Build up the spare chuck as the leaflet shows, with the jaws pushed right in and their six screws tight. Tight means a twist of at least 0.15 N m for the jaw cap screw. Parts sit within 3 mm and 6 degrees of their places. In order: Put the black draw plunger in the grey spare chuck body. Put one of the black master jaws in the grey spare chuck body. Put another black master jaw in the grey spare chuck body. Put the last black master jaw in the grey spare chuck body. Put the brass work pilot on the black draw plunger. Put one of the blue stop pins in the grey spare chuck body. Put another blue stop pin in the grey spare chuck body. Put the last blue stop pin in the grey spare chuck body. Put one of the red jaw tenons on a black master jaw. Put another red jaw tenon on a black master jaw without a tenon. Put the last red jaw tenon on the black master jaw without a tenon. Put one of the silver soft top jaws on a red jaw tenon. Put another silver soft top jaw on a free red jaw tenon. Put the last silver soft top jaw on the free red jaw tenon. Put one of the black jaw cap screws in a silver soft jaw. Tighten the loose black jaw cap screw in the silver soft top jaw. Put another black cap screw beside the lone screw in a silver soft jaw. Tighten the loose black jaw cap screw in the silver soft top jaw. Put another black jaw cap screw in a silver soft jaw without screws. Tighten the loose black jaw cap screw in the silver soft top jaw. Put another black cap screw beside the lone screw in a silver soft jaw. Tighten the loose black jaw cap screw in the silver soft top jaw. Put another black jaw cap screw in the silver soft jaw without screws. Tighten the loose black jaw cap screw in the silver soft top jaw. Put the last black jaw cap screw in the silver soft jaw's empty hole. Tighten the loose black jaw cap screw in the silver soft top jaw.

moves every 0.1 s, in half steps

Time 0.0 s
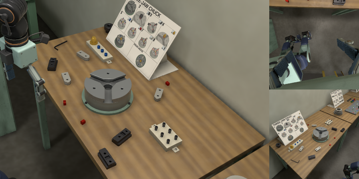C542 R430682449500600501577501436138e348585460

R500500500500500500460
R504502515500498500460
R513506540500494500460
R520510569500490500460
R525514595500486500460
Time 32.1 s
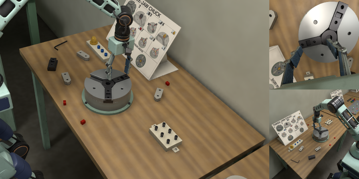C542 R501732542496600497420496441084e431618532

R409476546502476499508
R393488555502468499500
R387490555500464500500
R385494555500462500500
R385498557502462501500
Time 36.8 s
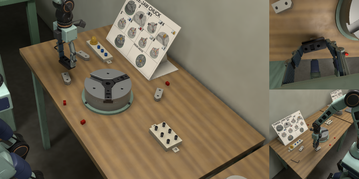C542 R446734560499600501574501433077e405596521

R578506430499444498500
R558512448499462498500
R538516466499476498500e526510497
R517510485498488501500e512508505
R503500497498496501500
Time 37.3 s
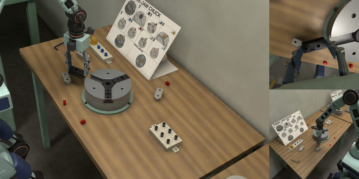C542 R457738550499600501589501455077e415598517

hold
hold
hold
hold
R501498498502500499500
R505498496
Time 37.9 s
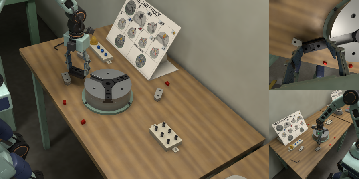C542 R457738549499600501589501455077e415598517

R509498493
R510498493
R511498495
R509498495
R509498495
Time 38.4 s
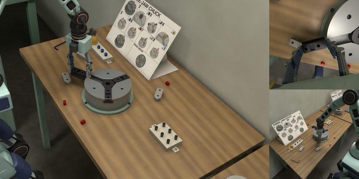C542 R460738548499600501589501455077e416598516

R509498495
R509500495
R509500495
R509498495
R507498496
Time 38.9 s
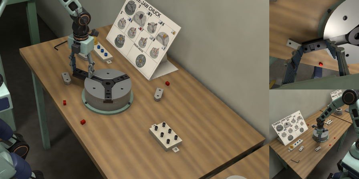C542 R462738547499600501589501455077e418599516

R503498497
hold
hold
R511498495
R523496487
R536496481
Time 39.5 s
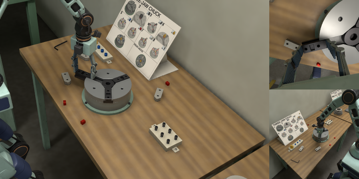C542 R466738545499600501589501455077e419600515

R544496479
R540496480
R531500485501500498514
R516500491501500498506
hold
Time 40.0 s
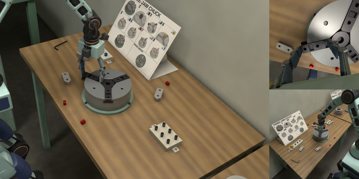C542 R474738541500600502589501455085e424601513

hold
hold
R500496500496500495500
R502492499495500491500
R513492494496500493500
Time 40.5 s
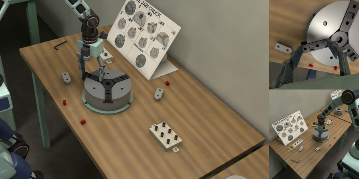C542 R474737541504600500589497455084e421600514

R523498487
R526500489
R518500491
R509500495
hold
hold
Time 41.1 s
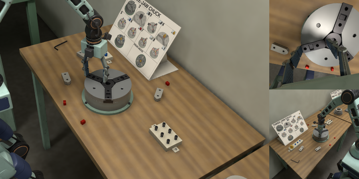C542 R478737539504600500589496455084e423601513

R501482510
R498466530
R491466565
R487478595501500502460
R486488612501500502460
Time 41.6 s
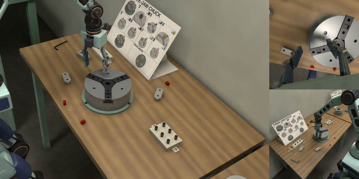C542 R477731551504600500589496455083e420601517

R486494618501500502460
R484496621501500502466
R485498623
R486498620501500502500
R486500620502500501500
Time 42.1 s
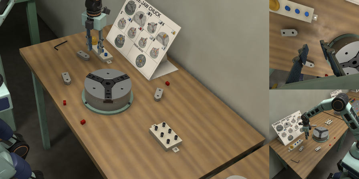C542 R473730584502600499589498455043e421610533

R486504618502500501500
R486504618502500501500
R486508620502500501500
R486512618
R487520610502500501500
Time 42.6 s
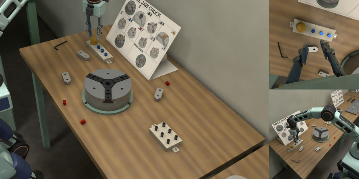C542 R470731616500600499589500455043e422628550

R489526601
R494534566
R498536536
R502524514
hold
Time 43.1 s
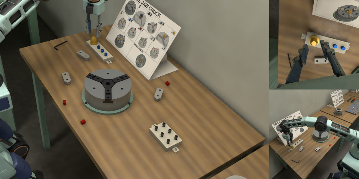C542 R468739632499600500589500455043e423647560

hold
hold
R502512499500500500503
R501524502500500500503
R501534502500500500503
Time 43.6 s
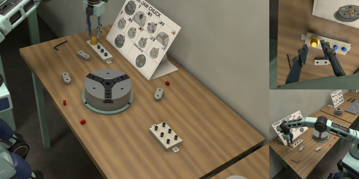C542 R468742632500600500589501455046e423648560

R501534502500500500490
R500528500
R500520500
R500512500
R500504500
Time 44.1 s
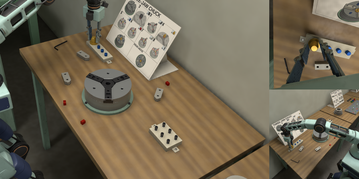C542 R468748632499600500589501455036e424652561

hold
R500498500500500500479
hold
hold
hold
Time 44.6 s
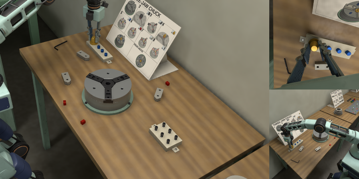C542 R468748632499600500589501455028e424652561

hold
hold
R500474500
R501444496
R508416475
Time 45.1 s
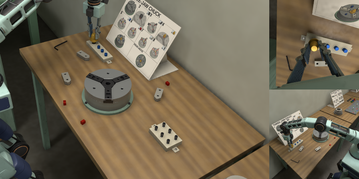C542 R468741631500600500589500455028e423649560

R513406449
R521414421
R525434397
R530458384
R530468379
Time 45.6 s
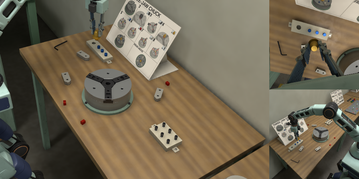C542 R474724606500600501589501455028e423622545

R530480377e497436437
R530488379
R532494377
R532496379
R530498379
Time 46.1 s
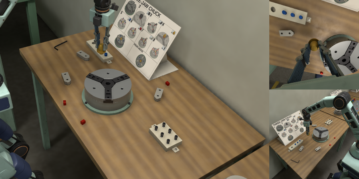C542 R483721573500600501589501455028e423608527

R530500377
R530502377
R532504377
R530508386
R527512395
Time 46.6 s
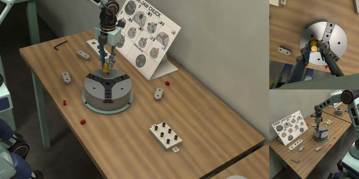C542 R491723541499600501589501455028e425602512

R520520422
R513524451
R504516478
hold
hold
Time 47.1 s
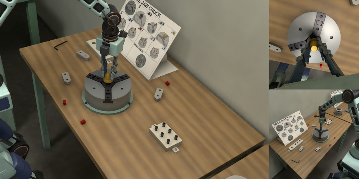C542 R493727532499600501589501455028e428603508

hold
hold
R501502502
R501506502
R499508502
R498508501
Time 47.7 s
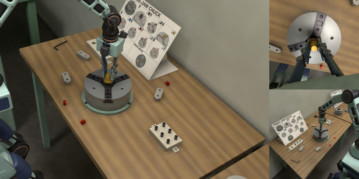C542 R493729532499600500589501455028e429603509

R500508500
R500508500
R500510500
R500510500
R500508500
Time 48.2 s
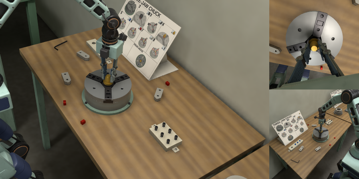C542 R493732532499600500589501455028e430604509

R500508500
hold
hold
hold
R500500500500500500514
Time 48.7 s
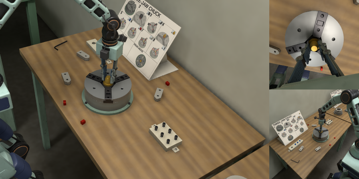C542 R493733532499600500589501455028e431605509

R500500500500500500508
hold
hold
R500488500
R500464500
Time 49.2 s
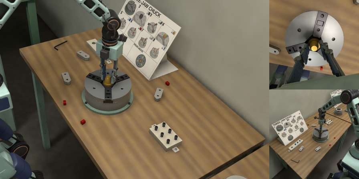C542 R493732532499600500589501455036e430605509

R497450519500498500500
R489452555500496500500
R481464588500494500500
R478478608500492500500
R478490612500492500494
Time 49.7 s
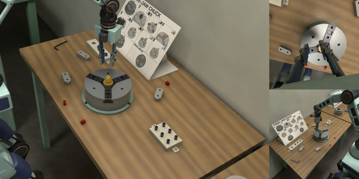C542 R490721549500600501591500459036e425603514

R477496617500492500500
R477498617500492500500
R477500617500490500500
R477502617501490502500
R477504617502490501500
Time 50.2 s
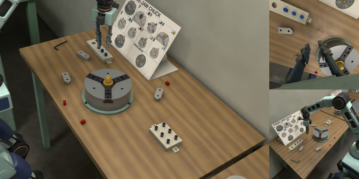C542 R483721580499600500594501467030e426611528

R478512614502490499500
R478520612501490498500
R477532610502490499500
R480546605502492499500
R482562590502492499500
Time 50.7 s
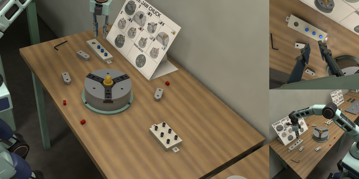C542 R478727610499600500597501476030e427628546

R486578568502494499500
R493578541502494499500
R497566519
R502540506
hold
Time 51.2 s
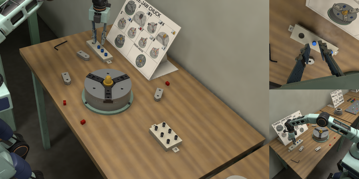C542 R475745621499600500598501480030e429643554

hold
hold
hold
R499514498500500500503
R499526498500500500493
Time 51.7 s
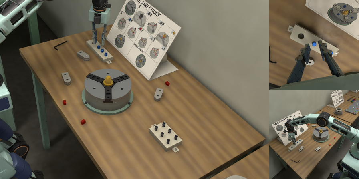C542 R476746621499600500598501480030e429643554

R499530498
R500522500
R500514500
hold
hold
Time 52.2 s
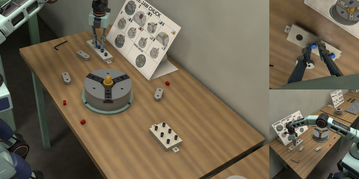C542 R476751621499600500598501480023e430646555

R500498500500500500477
hold
hold
hold
hold
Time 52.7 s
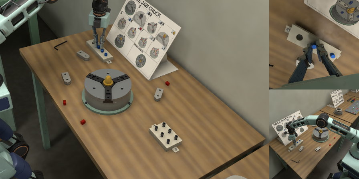C542 R476751621499600500598501480014e430646555

hold
R500476500
R500448494
R501422475
R502414449e485416463
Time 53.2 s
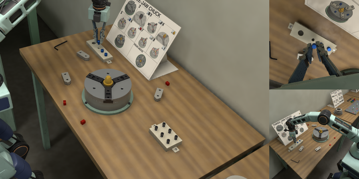C542 R476739617500600501598501480014e429638552

R503424422
R503440401
R504460389
R504472382
R502482381
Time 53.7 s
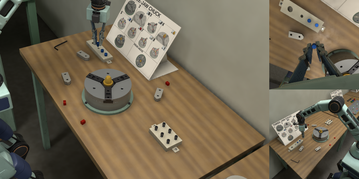C542 R476726589499600501598501479014e425614535

R503488379
R504494381
R505498378
R504500381
R503502379
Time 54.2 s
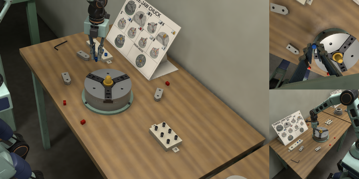C542 R477725556499600501598501479014e422602517

R504504381
R506508380
R505512384
R503516399
R502520425
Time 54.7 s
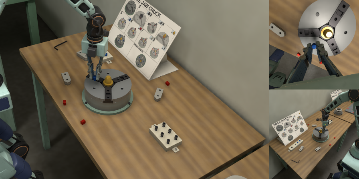C542 R478728526499600501598501479014e420597503

R502524454
R500516479
R500506494
hold
hold
hold
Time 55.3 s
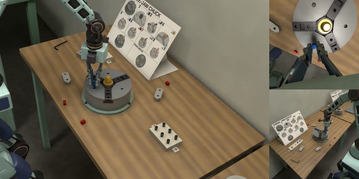C542 R478731522499600500598501479014e422597502

R500504500
R500508500
R500510500
R500510500
R500510500
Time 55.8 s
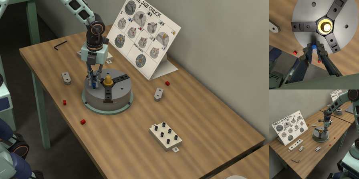C542 R478733522499600500598501479014e423598502

R500510500
R500510500
R500510500
hold
hold
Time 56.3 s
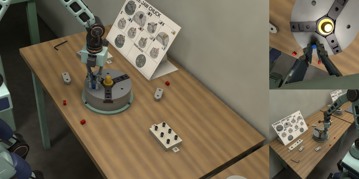C542 R478735522499600501598501479014e424599503

hold
R500500500500500500514
R500500500500500500508
hold
hold
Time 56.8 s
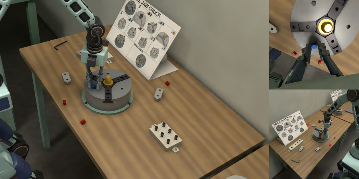C542 R478735522499600501598501479023e424599503

R500488500
R499464504
R501446525
R502440558
R502450589500500500507
